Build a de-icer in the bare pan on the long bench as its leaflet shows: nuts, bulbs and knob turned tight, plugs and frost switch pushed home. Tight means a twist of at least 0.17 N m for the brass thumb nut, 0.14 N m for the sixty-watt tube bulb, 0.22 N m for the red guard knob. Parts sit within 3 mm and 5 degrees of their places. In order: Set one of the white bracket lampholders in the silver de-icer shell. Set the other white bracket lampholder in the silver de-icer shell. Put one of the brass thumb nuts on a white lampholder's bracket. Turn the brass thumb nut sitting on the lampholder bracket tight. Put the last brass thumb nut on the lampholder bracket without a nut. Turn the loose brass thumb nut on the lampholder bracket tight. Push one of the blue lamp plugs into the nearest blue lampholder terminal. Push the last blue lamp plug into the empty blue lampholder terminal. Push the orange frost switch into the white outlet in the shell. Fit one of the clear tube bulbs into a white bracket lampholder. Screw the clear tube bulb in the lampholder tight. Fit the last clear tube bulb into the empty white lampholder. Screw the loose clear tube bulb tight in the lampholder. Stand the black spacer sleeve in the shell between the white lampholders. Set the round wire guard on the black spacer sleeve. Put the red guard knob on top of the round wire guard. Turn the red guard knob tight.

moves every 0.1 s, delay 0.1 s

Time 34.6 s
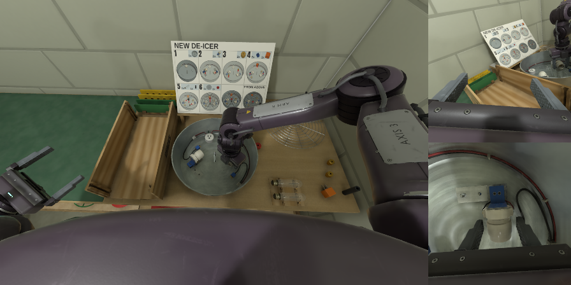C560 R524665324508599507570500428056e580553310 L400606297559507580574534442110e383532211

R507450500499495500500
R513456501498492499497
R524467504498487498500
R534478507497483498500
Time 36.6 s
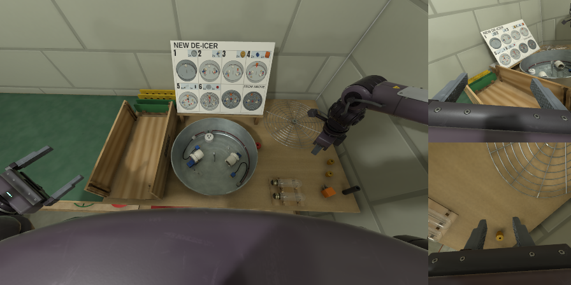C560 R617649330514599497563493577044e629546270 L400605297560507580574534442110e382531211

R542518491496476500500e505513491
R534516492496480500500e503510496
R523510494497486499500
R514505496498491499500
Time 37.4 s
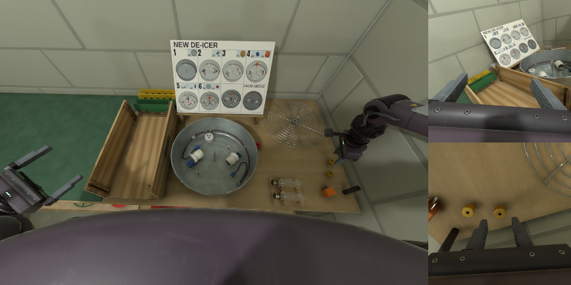C560 R637658326517598495529500596041e630550267 L400605297559507580574534442110e382531211

hold
hold
hold
R499500499
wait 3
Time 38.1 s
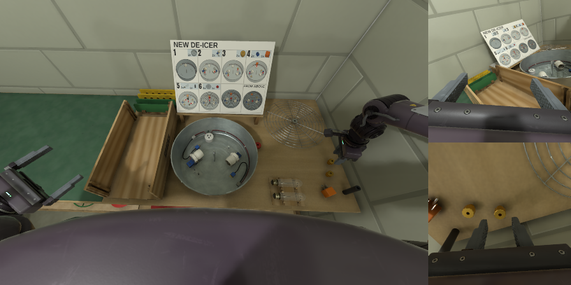C560 R637658326517598495529500596041e630550267 L400605297560507580574534442110e382531211

R501513499
R503526500
R502526499
R500518499
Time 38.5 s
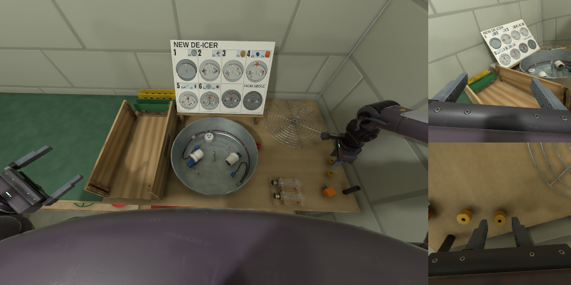C560 R637667326517598495529500596041e629553271 L400605297560507580574534442110e382531211

R500509499
hold
hold
hold
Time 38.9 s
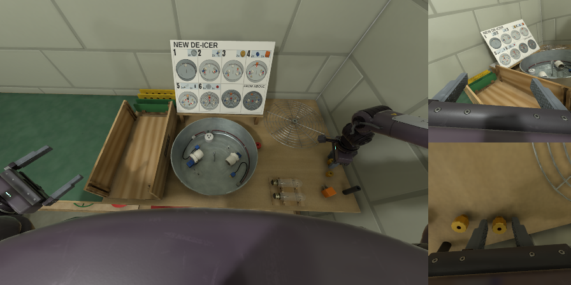C560 R637669326517598495529500596041e628554272 L400605297560507580574534442110e382531211

R501499499500500500460
hold
hold
hold
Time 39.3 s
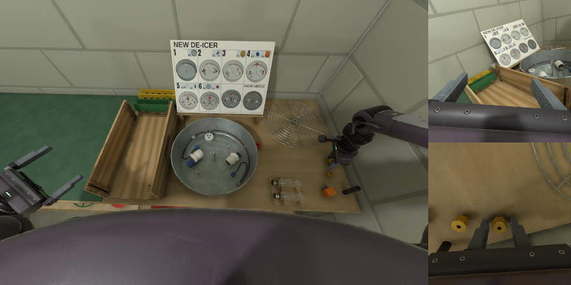C560 R637669326517598495529500596024e628554271 L400605297559507580574534442110e382531211

hold
hold
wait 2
R483486506501494501500
R465472513500489501500
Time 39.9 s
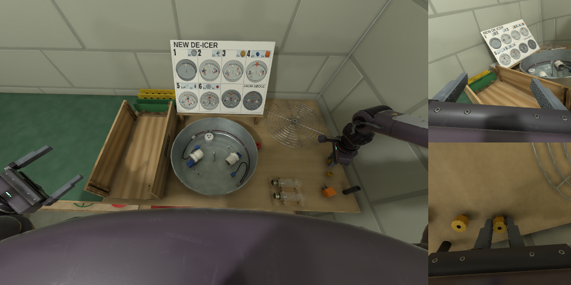C560 R634667327516599496526500597024e628553271 L400605297560507580574534442110e382531211

R459466515500487501500
R460467515500487501500
R461467516500488501500
R461468516499488501500
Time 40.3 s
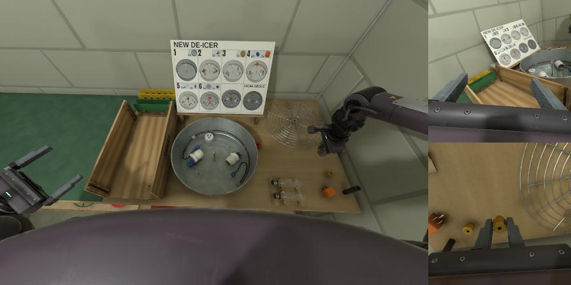C560 R617652334516599499506500600024e627548274 L400605297559507580574534442110e382531211

R461469515499487501500e490486516
R460472515500487501500e487486519
R458476516500487501500e485487520
R457481516500487500500
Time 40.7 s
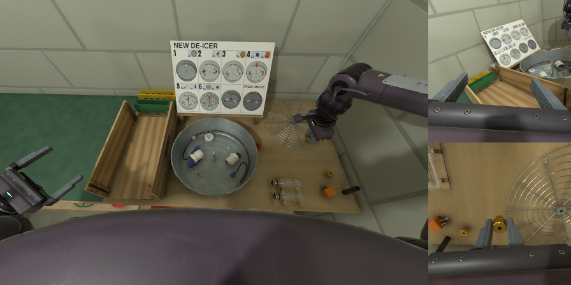C560 R598640342514599502486500599024e622543281 L400605297559507580574534442110e382531211

R455488515500486500500
R451495513500486501500e475491526
R450499508501486501500e473490525
R449499504501485500500e473493523
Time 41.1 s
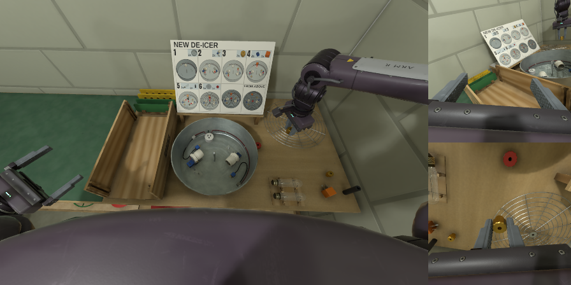C560 R577637347513599505465500594024e611539292 L400605297559507580574534442110e383531211

R449499501501485500500e473496521
R449500499501486500500
R449499498501486500500
R449499498500485500500
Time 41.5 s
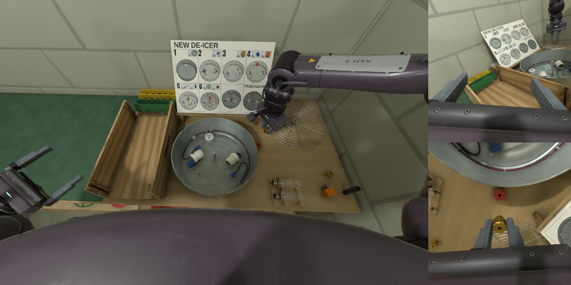C560 R554637348513599509445499583024e599538301 L400605297560507580574534442110e383531211

R450501497500486500500e461495518
R452503497501487500500e460492515
R459506498501488500500e465498512
R468511498501490500500
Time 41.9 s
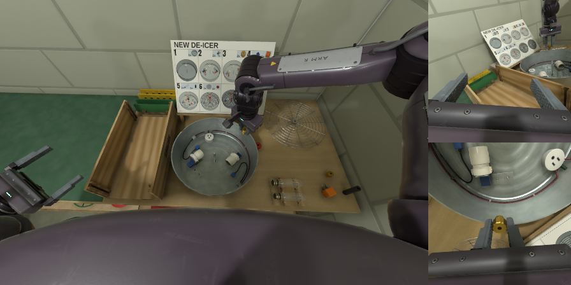C560 R532639347511599512429500570024e583536308 L400605297559507580574534442110e383531211

R477517498501493500500
R485523498500495500500
R493527499500496500500e488522505
R499530499
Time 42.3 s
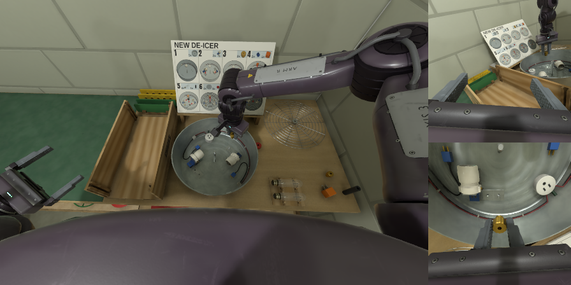C560 R525649346511599513423500563024e575543311 L401605297559507580574534442110e383531211

R501528499501499500500
R501522499
R500514499
R501508499
